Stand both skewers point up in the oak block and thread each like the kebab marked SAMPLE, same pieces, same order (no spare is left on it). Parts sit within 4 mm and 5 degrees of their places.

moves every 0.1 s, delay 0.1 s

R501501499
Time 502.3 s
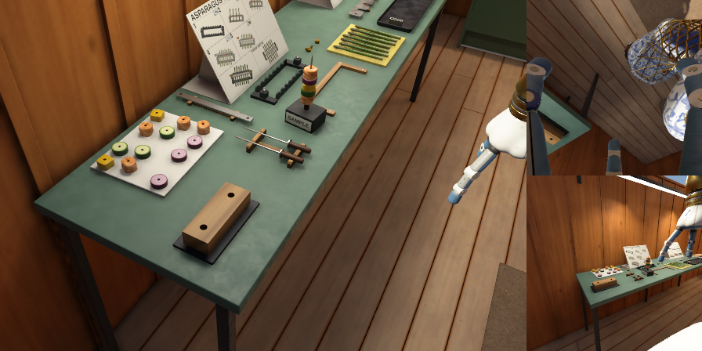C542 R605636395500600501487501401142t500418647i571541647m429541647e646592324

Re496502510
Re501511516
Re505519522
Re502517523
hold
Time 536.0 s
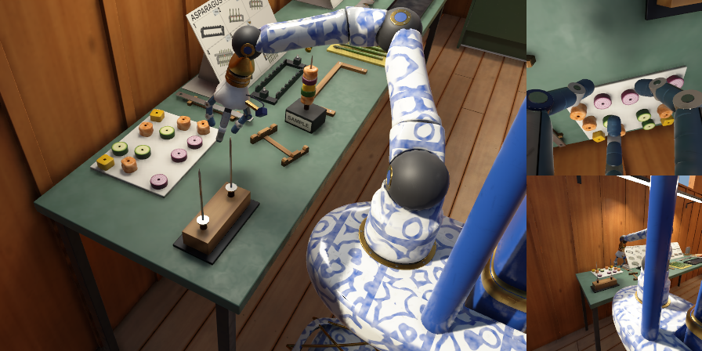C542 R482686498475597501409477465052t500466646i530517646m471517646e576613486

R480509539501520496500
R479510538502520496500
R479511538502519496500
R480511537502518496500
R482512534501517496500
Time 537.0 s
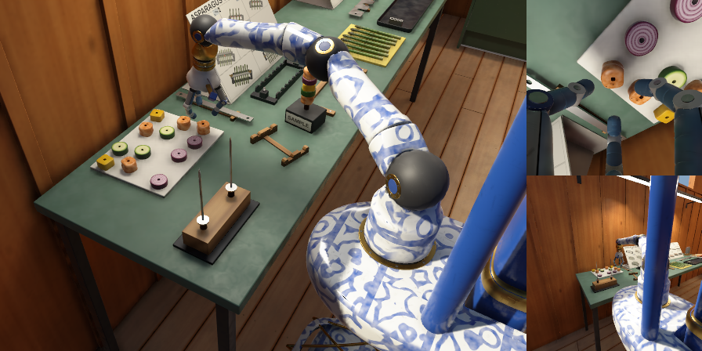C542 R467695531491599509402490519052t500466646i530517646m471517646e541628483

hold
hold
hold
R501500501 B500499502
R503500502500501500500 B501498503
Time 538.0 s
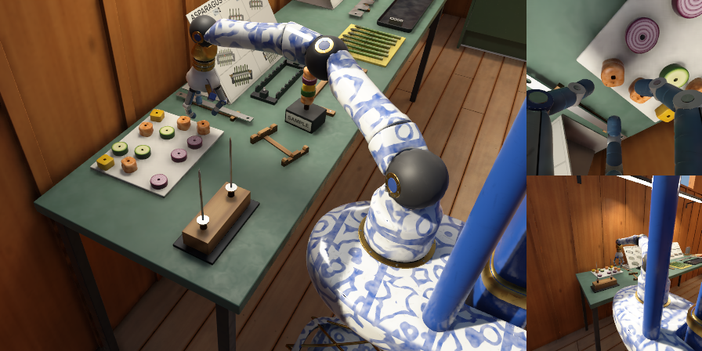C542 R466695531491599510402490519052t500466646i530517646m471517646e542628484

R510500506500502500500 B501496510
R510500506500502500500 B501496511
R511500506500503500500 B502495513
R511499506500503500500 B502495514
R512500507500503500500 B502495515
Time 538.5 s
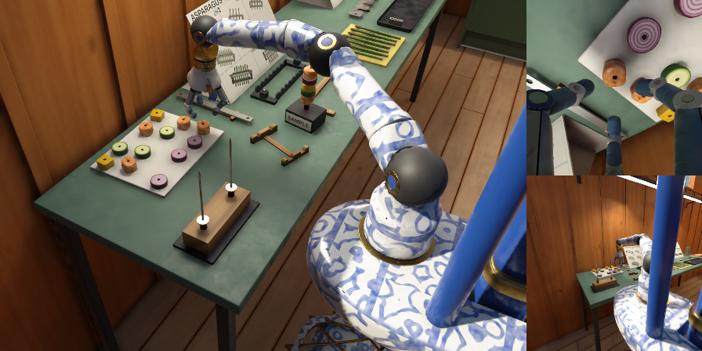C542 R467695532491599510403489519052t500466646i530517646m471517646e543627486

R514500508500503500500 B502494515
R514500509500503500500 B503493517
R515500510500504500500 B503493518
R515500509500504500500 B502494518
R517499509500504500500 B502493519
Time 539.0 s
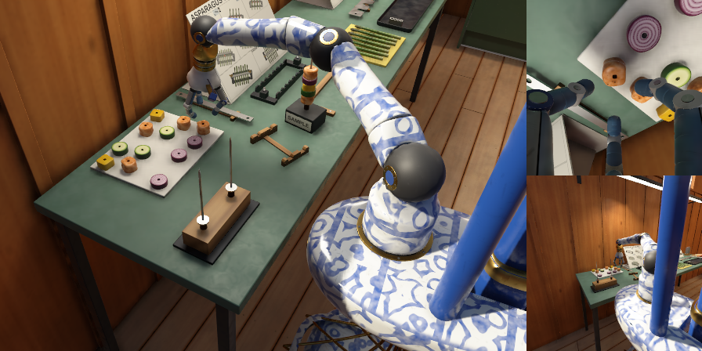C542 R467695532491599511403489520052t500466646i530517646m471517646e544625489

R518499510500504500500 B503493520
R518500511499504500500 B503492521
R518500511499504500500 B503492522
R519500511500505500500 B503492523
R519500511500505500500 B504492523
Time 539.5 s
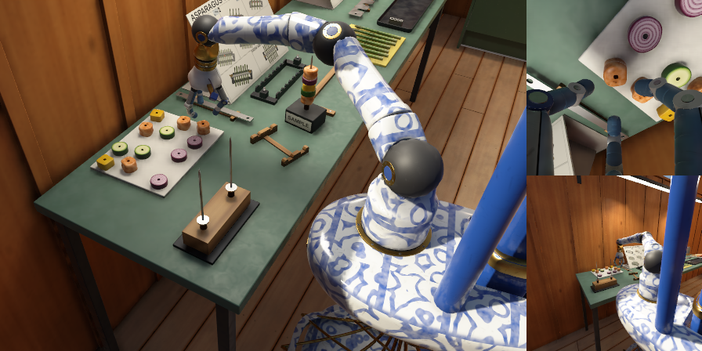C542 R467695532491599510403489519052t500466646i530517646m471517646e546624492

R520500511500505500500 B504491523
R521500512500505499500 B503491524
R521500513500505499500 B503491525
R521499512500505500500 B503491525
R521500512500505500500 B504491525
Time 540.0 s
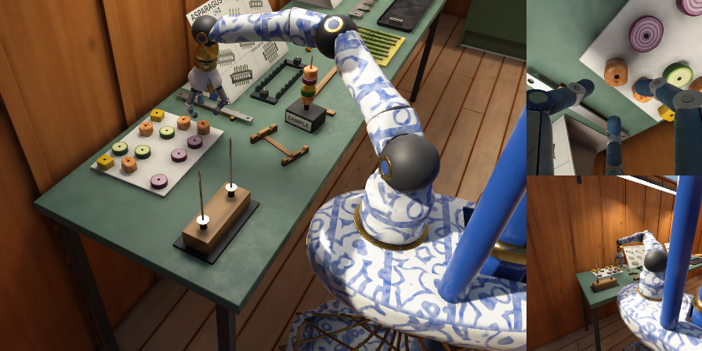C542 R467695532491599511403489520052t500466646i530517646m471517646e547621496

R522500513500505500500 B504490525
R522500512499505500500 B504490525
R522500513499505500500 B503491526
R522499513500505499500 B503491526
R522499512500506499500 B504490526
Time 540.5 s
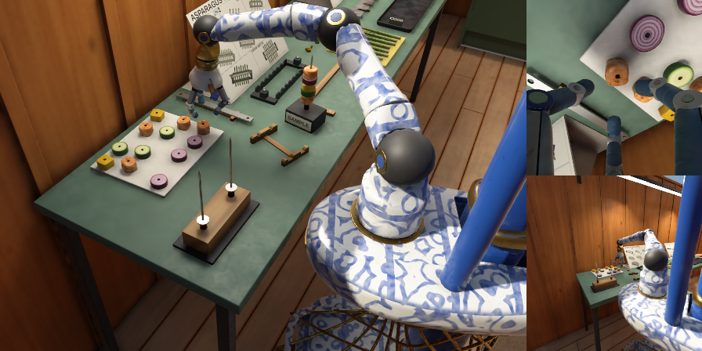C542 R468695532491599510403489520052t500466646i530517646m471517646e549619499

R522500513500506500500 B504490526
R521500513500505500500 B504491526
R522500512500505500500 B504491525
R522500512500505500500 B504491525
R521500513500505500500 B503490525
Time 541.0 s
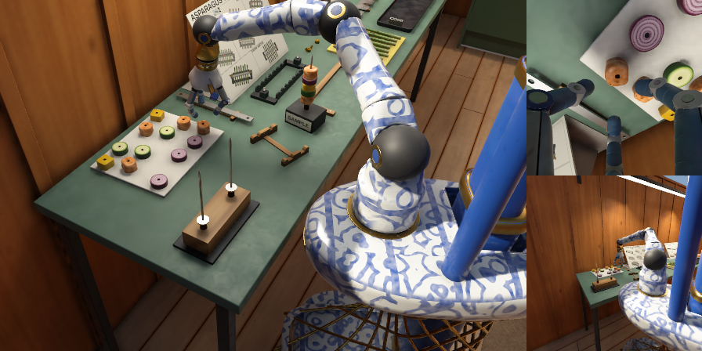C542 R468695533491599511403489520052t500466646i530517646m471517646e549616503

R521499512500505499500 B503491525
R521500512500505499500 B503491524
R520500511499505500500 B504491524
R520500512499505500500 B504491524
R519500512500505500500 B503492523
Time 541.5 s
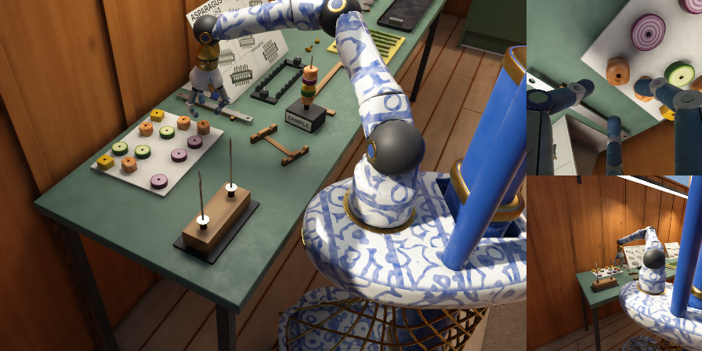C542 R468695533491599510403489520052t500466646i530517646m471517646e550614506

R518500510500504500500 B503492522
R518499510500504500500 B503492521
R517500510500504499500 B503492520
R517500510500504499500 B503493520
R517500509500504500500 B503493519
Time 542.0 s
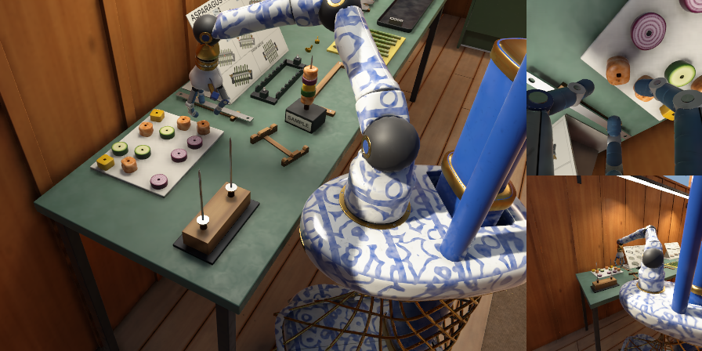C542 R468695533491599511403489520052t500466646i530517646m471517646e549611508

R515500509500504500500 B502493518
R514499509500504500500 B502494517
R514499508500503500500 B502494516
R513500506500503500500 B502494515
R512500507500503499500 B502495515
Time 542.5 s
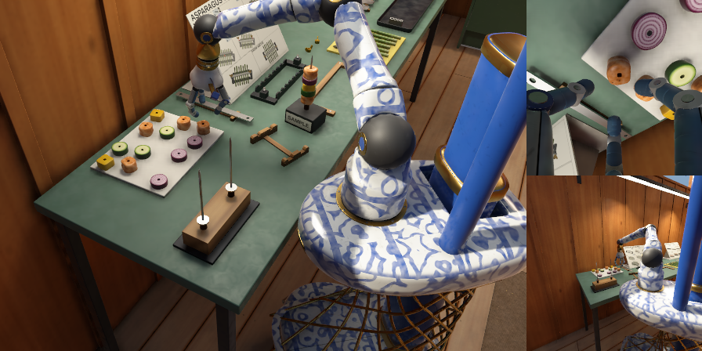C542 R468695533491599511403489520052t500466646i530517646m471517646e550609510

R511500507500503499500 B502495514
R510500506500502500500 B502496512
R509500506500502500500 B502496511
R508499504500502500500 B501496510
R507500504500502500500 B501497509
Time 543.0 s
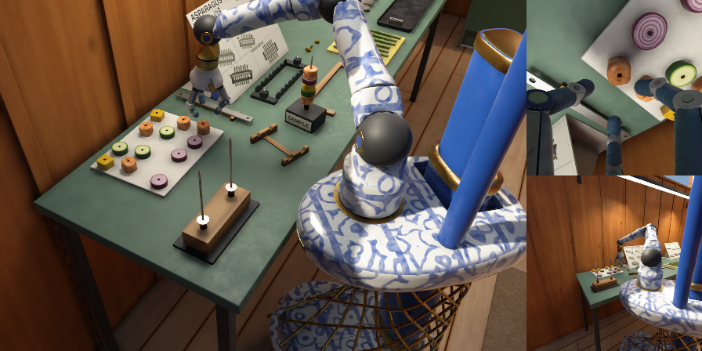C542 R468695533491599511403489520052t500466646i530517646m471517646e549608511

R507500504 B501498507
R505499502500501500500 B501498506
R503499502 B501498505
R503500503500501500500 B500498504
hold
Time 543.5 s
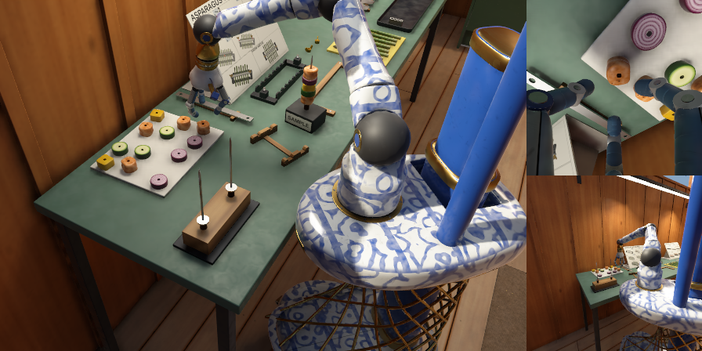C542 R468695533491599511403489520052t500466646i530517646m471517646e549607512

hold
R501500500
hold
hold
hold
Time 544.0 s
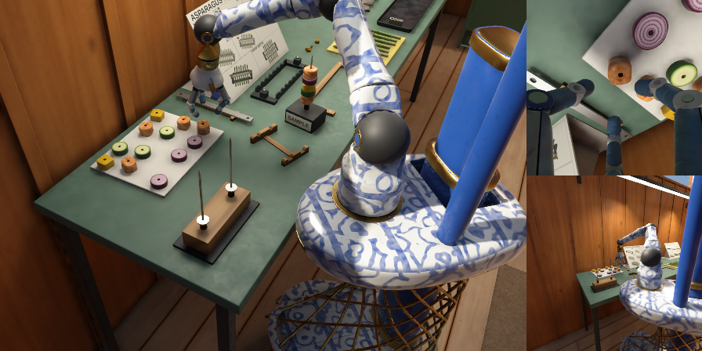C542 R468695534491599511403489520052t500466646i530517646m471517646e549607512

R499500499499500499500
R498501499498499498500
R496503498496498496500
R494506497494498494500
R494513497494498494500
R495519497495498496500
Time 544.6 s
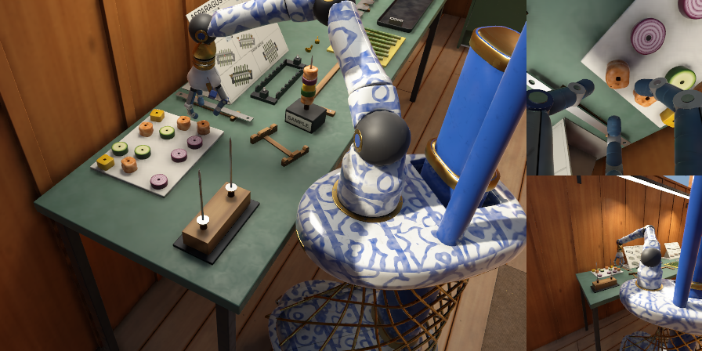C542 R467697533496600505402495519052t500466646i530517646m471517646e545611513

R498523498
R499524499t500503500i498499500m502499500
R500519500500500499500t500508500i494496500m506496500
R500513500t500512500i490494500m510494500
Rt500511500i490494500m510495500
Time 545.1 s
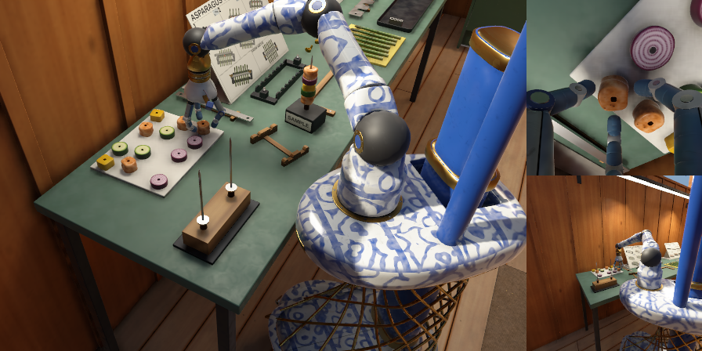C542 R466708532500600500401500517048t500469647i528516646m473516646e540619515

Rt500505500i495497500m504498500
R500500500t500501500i499499500
Rt500505498i494496497m505497498
Rt500509496i490493495m510494496
Rt500512495i486491494m512493494
Ri487492494
Rt500509497i489493496m509494496
